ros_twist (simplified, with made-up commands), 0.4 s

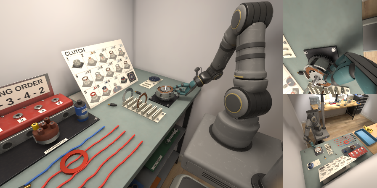R 367 -163 67, 86 50 -4, -7 3 -100, 0, tips 13 33 104, 14 45 106, 6 37 54. Base. Camera 121 536 452, 48 -72 -51, -82 -57 3

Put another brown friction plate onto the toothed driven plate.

twist: {linear: {x: -0.003, y: -0.004, z: 0.013}, angular: {x: 0.00, y: 0.00, z: 0.00}}
gripper: {position: 0.001}
thumb: {thumb_x: 0.000, thumb_y: -0.014, thumb_z: 0.002}
index: {index_x: -0.002, index_y: 0.016, index_z: 0.002}
middle: {middle_x: 0.000, middle_y: 0.000, middle_z: 0.000}
cmd_vel: {linear: {x: 0.000, y: 0.000}, angular: {z: 0.000}}
